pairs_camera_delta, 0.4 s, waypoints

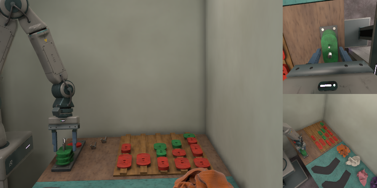R -291 207 1402, 3 100 -1, -100 3 1, 61. Base. Camera 478, -3 -99 -16

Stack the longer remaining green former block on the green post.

position x=+0 y=-6 z=-1 rotation rx=+0.0 ry=+0.0 rz=+0.1 grip=+5 | base forward=+0 left=+0 turn_left=+0.0
